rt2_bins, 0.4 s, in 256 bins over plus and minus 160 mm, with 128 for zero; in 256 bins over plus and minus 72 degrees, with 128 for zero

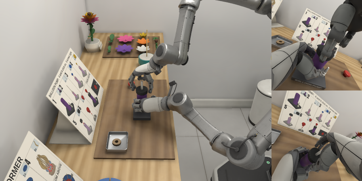R 701 11 150, 0 -1 -100, 96 -28 0, 65, tips 12 10 134, 26 91 136, 6 91 135, -11 44 67. L 701 10 81, 43 -75 -50, -87 -49 -1, 39, tips 14 -22 134, 25 -76 135, 7 -79 135, -11 -77 131. Base. Camera 569 1084 906, 12 -81 -58, -99 -14 -2

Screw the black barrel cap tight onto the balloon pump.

0 127 128 128 128 128 209 97 128 128 128 128 128 128 128 128 128 128 128 129 128 128 128 128 128 128 196 127 128 128 128 128 128 128 128 128 128 128 128 128 128 128
